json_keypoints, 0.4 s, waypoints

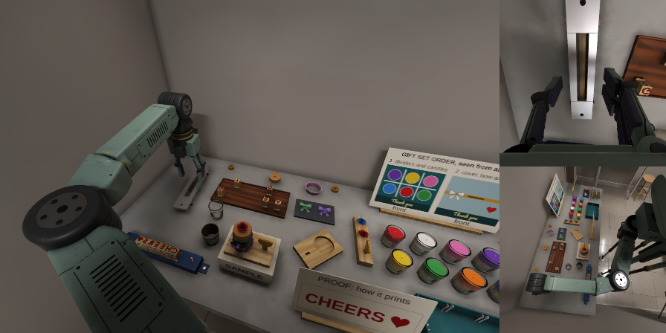R 690 402 72, 1 0 -100, 15 -99 0, 60. Base. Camera 238 28 540, 74 26 -62, 33 -94 0
{"arm": {"points": [688.8, 401.2, 192.2, 683.7, 441.3, 72.3, 695.8, 362.3, 72.1]}, "base": [0.0, 0.0, 0.000]}

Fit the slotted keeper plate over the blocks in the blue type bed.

{"arm": {"points": [691.4, 404.1, 145.4, 685.4, 443.6, 25.4, 697.0, 364.4, 25.4]}, "base": [-0.2, 0.0, 0.000]}
